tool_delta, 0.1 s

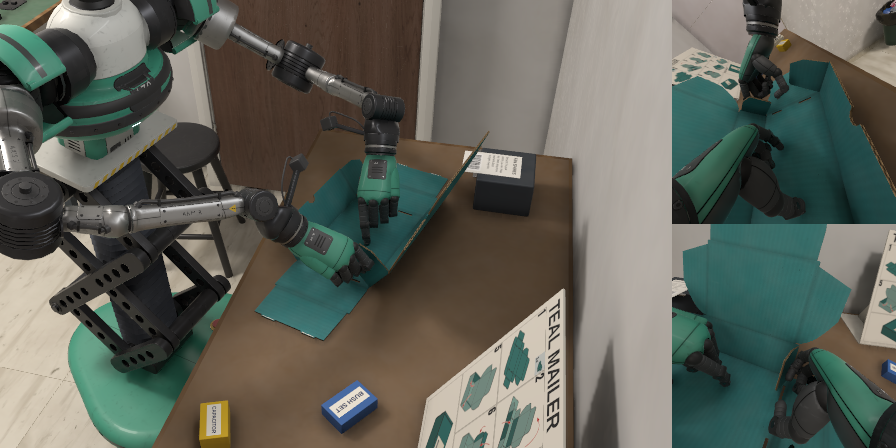R 2 827 913, 22 89 41, 87 0 -49, 17, tips 17 24 106, 17 70 108, 6 44 74, -10 40 66, -22 39 60. L 47 844 1046, 1 100 -1, 14 1 99, 52, tips 15 0 124, 15 -91 125, 6 -44 73, -9 -40 65, -21 -39 59. Base. Camera 861, -1 63 78, 100 2 0

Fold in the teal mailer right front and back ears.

R519509512501500500499t500499500i500499500m500500500r500500500l500500500 L500502515499501500498t500498500i500499500m500500500r500500500l500500500 B500500500
